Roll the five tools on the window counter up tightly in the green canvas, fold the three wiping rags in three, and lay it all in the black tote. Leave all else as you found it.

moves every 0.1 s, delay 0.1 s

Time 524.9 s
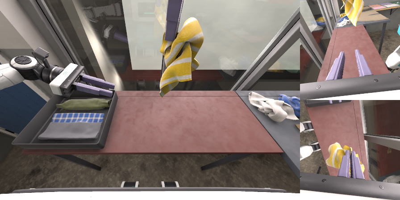C548 R514522319501597523537478590004e578475268 L465571323593537499499500400032e370539256 E500549

R500501500500514503500 L508500498500500497504
R499501500500514503500 L507501499500500496500e501508501
R500502501499514503500 L508500499500500496500e501508501
R500502501499514503500e497497496 L508500498500500497500e501507501
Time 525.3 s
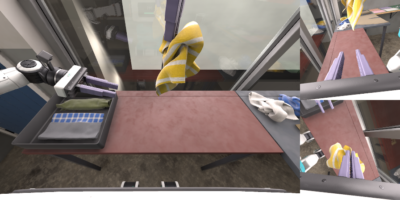C548 R514523319501597523556480580003e577474267 L469571322595533499499500400036e370541256 E500549

R500502501500514503500 L508499498500500498500e501508500
R499501501500514503500 L508500498500500497500
R499501501500514503500 L508500498500500497500
R499502501500514504500 L509500499500500497500
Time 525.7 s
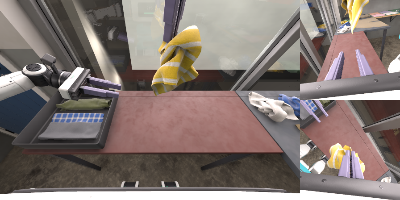C548 R514524320501597522573484566003e576473266 L472571321596528499499500400036e370545257 E500549

R500502501500514504500 L509499498
R500502501499514503500 L509499498500500498500e502508502
R500502500499514503500 L508499499500500497500e502510501
R499501501500513503500 L508500498500500497500e502509501
